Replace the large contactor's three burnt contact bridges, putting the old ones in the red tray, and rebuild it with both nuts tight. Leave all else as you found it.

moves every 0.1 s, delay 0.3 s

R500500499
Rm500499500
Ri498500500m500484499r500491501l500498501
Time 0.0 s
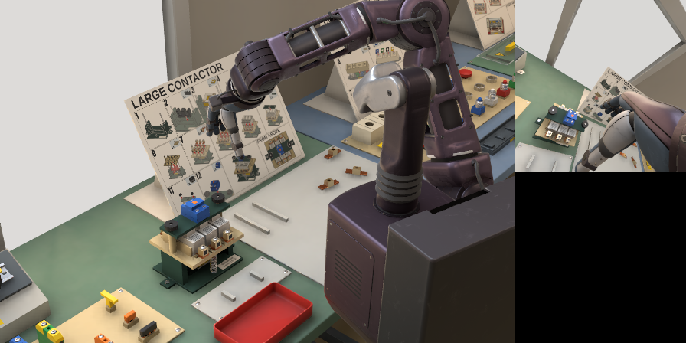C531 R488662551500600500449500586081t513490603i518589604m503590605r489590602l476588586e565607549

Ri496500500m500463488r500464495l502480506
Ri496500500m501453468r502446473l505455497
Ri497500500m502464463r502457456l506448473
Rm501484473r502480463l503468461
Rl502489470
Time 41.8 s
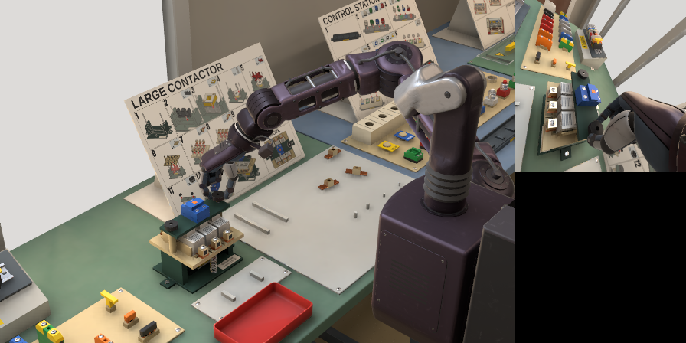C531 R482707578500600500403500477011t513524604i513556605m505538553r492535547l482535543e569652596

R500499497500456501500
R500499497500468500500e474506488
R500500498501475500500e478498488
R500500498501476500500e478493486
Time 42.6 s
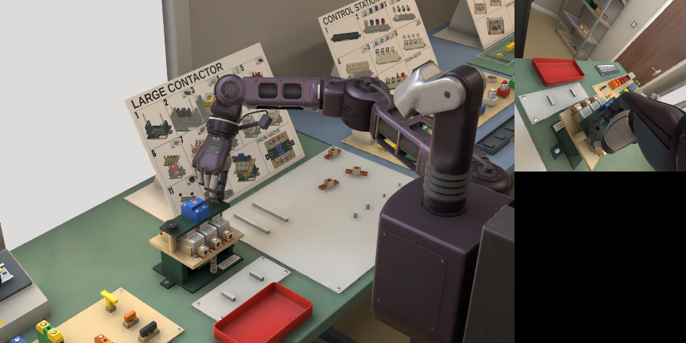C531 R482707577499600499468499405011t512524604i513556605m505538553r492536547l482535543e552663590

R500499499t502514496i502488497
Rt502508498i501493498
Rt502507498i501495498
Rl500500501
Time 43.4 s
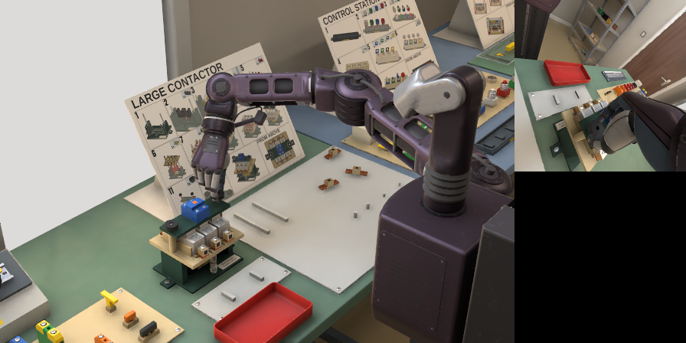C531 R482706578499600500473499404011t513524604i513557605m505538553r492536547l482535543e550660588

R503485501500505500500e505482499
R506487505501512500500
R512495512500523499500
R517505519500534499500e545500525
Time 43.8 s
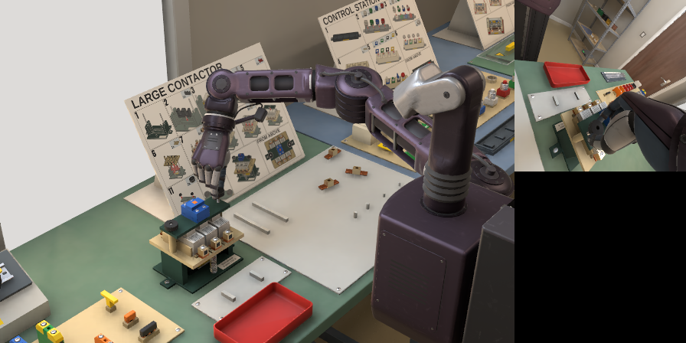C531 R482703578499600500472500404011t513524604i513557605m505537554r491536548l481535544e550656587

R521514523500542500500t500506499l501499500e554501526
R523520525500546501500i501492498e554496520
R524524525500548500500t501509498i502490498r500500499e550495514
R524526525500549500500t501511497i502489497m500501499l500500499e542492508
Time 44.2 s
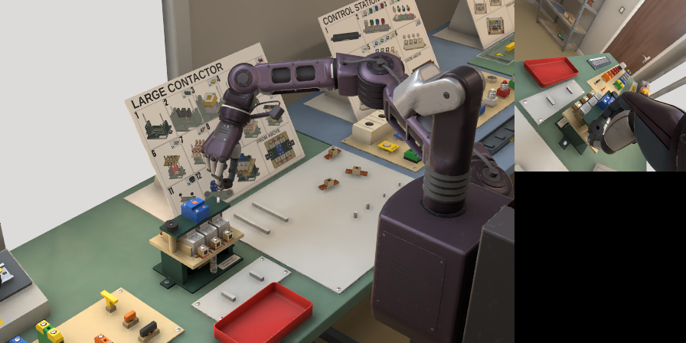C531 R488704585500600500434500425011t513524604i513557605m505537554r491536548l482535544e566654595

R523528524500546500500t502513497i502488497e531491503
R520529521500542500500t501514496i501487496e518488499
R518532519500538500500t502516495i502485495e509493499
R514536515500530500500e505510504
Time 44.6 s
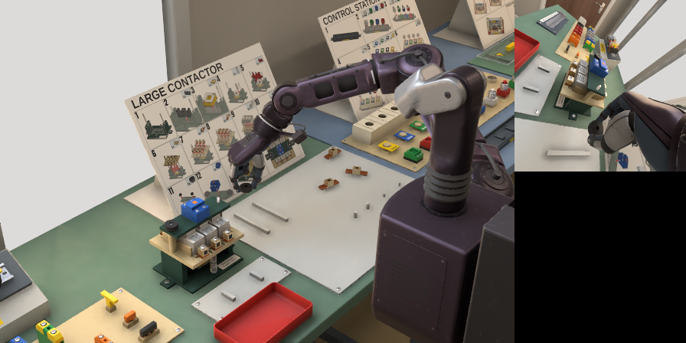C531 R498714595500600500402500480011t513524604i513556605m505538553r491536547l482535543e583650599

R511541512500524500500l500501500e506531510
R507537508500515500500t501513496i501488496e506538511
R502525503501507500500t501508498i500493498r500501499e505531508
R500512500t501506499i500494499r500501500
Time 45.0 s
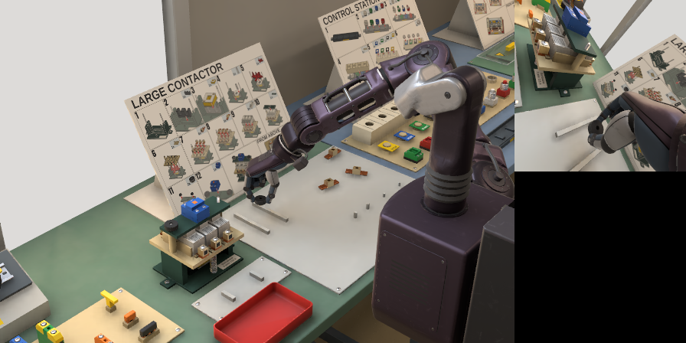C531 R505729602501600499403501523010t513525604i513556605m505538553r491536547l482535543e586654600

Rt501505499i501495499
Rt500502500i500498500r500499500
R500498499t500499500i500500499e504505501
Rt500497500i500503500e504505501
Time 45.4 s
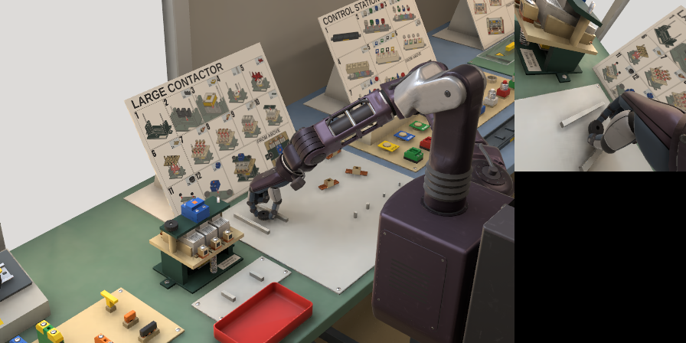C531 R505736603501600500404501529011t513524605i513557605m505538553r491536547l481536543e587662602

Rt500496500i500504500
Rt500490499i500509500m500499504r500500503l500499503
Rt500492500i500506500m500498506r500499503
Rm500499506r500499506
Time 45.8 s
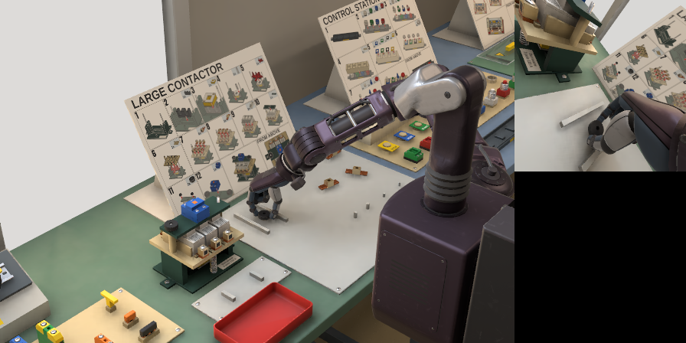C531 R505736603501600500404501529015t513521605i512560605m505538553r491535547l481536543e588664603

Rm500500505l501498503
R500495499r500499504l501498503
R500488499m500500502r500500502e507502501
R500479498r500500502e507497500
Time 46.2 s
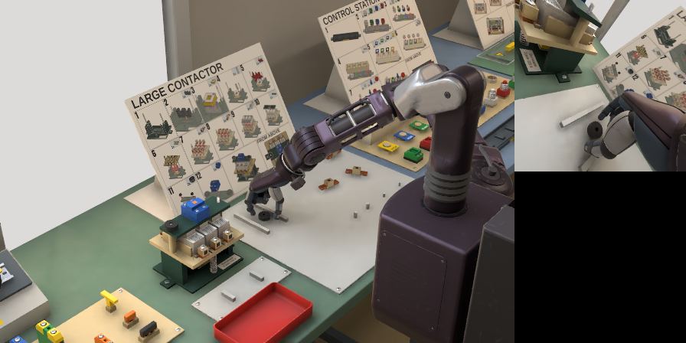C531 R505736603501600500404501529026t512513605i512565605m505537560r491534553l481534546e588664603

R500473498500501500500m500500501l500500501
R495462493500503500500l500500501
R489453487500507500500
R480450477500513500500l501500501
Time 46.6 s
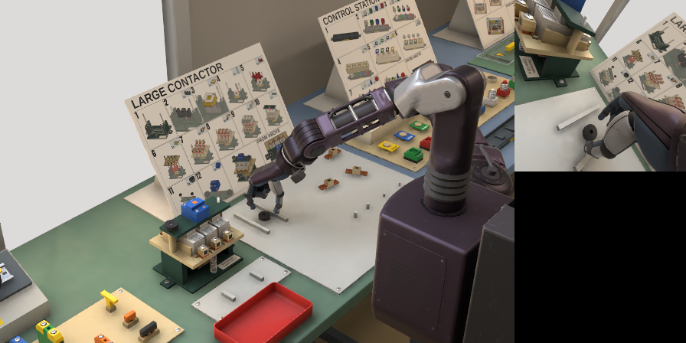C531 R505729603500600500404500530026t512513605i512565605m505537562r491534555l482532549e590662603

R472453468500519500500e467467486
R466461460500523500500e453466480
R462470455501526500500e443469473
R459477452501528500500e436471463
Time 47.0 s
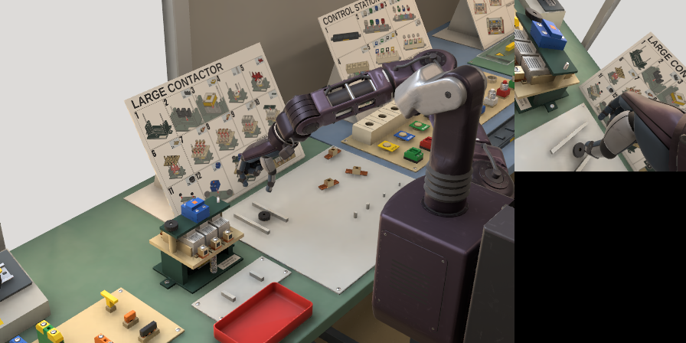C531 R498710595500600499411500545026t512513605i512565605m505537562r491534556l482532550e583652599

R458483451500529500500e434469449
R457487451500530500500e435471437
R457490450500530500500e437482431
R459495452501528500500e443504439
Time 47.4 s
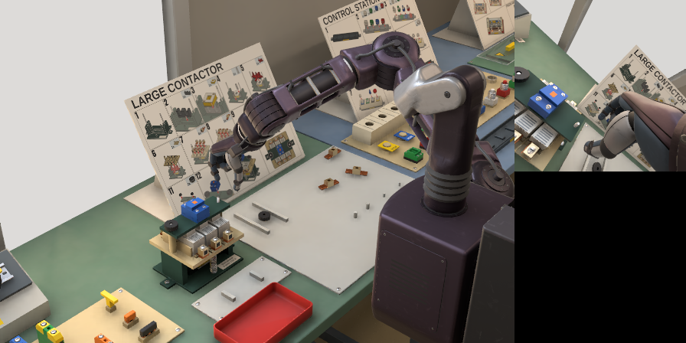C531 R484701580501600500430500571026t512513605i512565605m505537562r491534556l482532550e565642590

R463500456501525500500e451515443
R473507468500518501500e465514453
R484511480500511501500e479510468
R494509491
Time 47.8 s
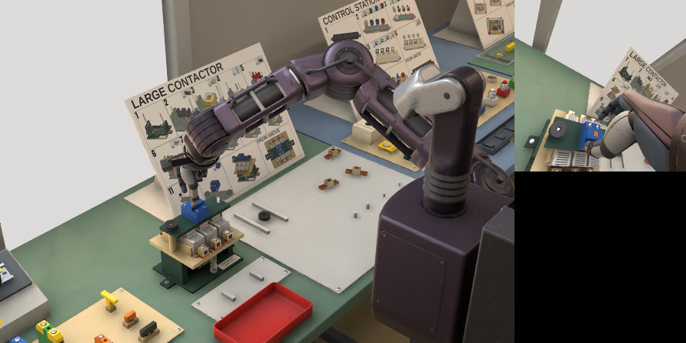C531 R467698561501600500464500593026t513513605i512565605m505537562r491534556l482532550e540636565

hold
hold
hold
hold
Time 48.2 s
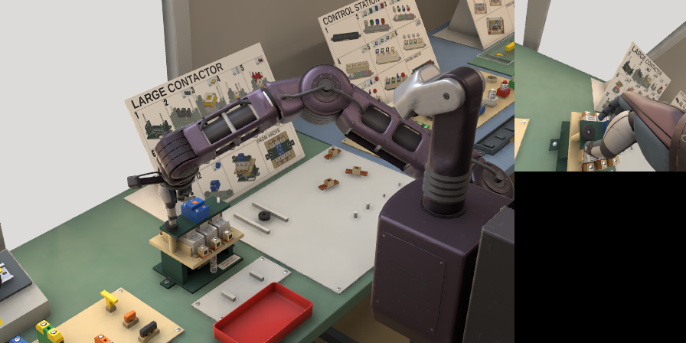C531 R461701554500600500477501597026t513513605i512565605m505537562r491534556l482532550e529641552

hold
hold
R501500500
hold
R501500500
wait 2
R500506500501501500500
R500512500501502500500t500506500i500494501
